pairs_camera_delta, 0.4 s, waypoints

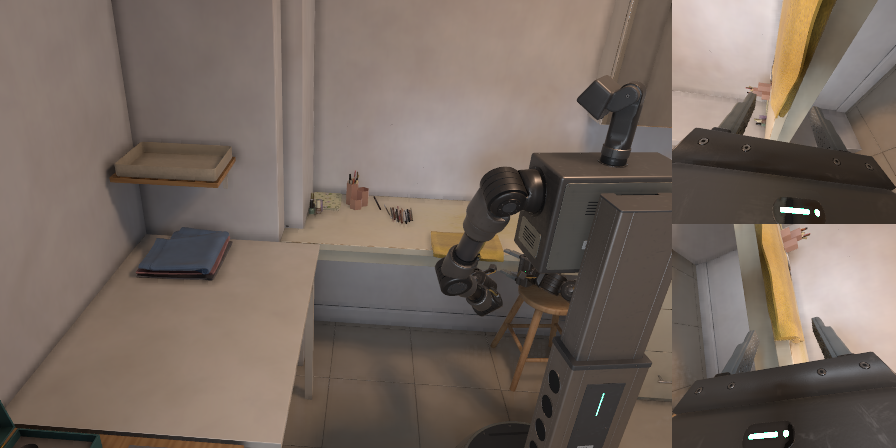R 653 144 2064, -56 -32 76, 4 -93 -36, 74. L 458 138 2063, -27 -36 90, -4 93 36, 74. Base. Camera 1062, 3 -89 -46

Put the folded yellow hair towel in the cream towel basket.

R: position x=-37 y=-24 z=+49 rotation rx=-0.1 ry=+0.0 rz=-0.1 | L: position x=-17 y=-27 z=+59 rotation rx=+0.0 ry=+0.1 rz=+0.0 | base forward=+0 left=+0 turn_left=+0.0
